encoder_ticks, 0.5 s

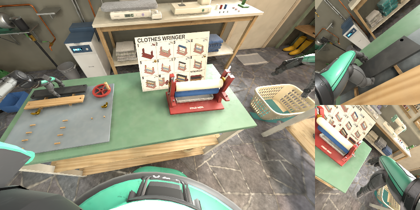R joints 65 94 -58 103 102 -56 -14, 464 -437 252, 0 1 -100, 93 36 0, 96, tips 15 -12 123, 21 106 124, 4 106 125, -13 107 122, -28 104 102. L joints 46 60 -38 36 87 -41 -26, 519 665 28, 1 -1 -100, -97 -26 -1, 52, tips 15 -14 124, 23 -80 126, 6 -80 125, -10 -40 63, -21 -39 57. Torso joints 282. Base. Head 6 50. Camera 112 8 546, 57 7 -82, 11 -99 -1
2792,3123,1387,3220,3208,1412,1886,96,15,-12,123,21,106,124,4,106,125,-13,107,122,-28,104,102,2568,2725,1611,2459,3043,1584,1755,52,15,-14,124,23,-80,126,6,-80,125,-10,-40,63,-21,-39,57,282,0,0,2048,2117,2616

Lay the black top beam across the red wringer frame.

2791,3126,1385,3221,3213,1416,1882,96,15,-12,123,21,106,124,4,106,125,-13,107,122,-28,104,102,2563,2806,1556,2579,3051,1578,1855,37,19,-57,110,21,-56,121,5,-56,118,-10,-40,58,-21,-39,53,282,0,0,2048,2117,2616
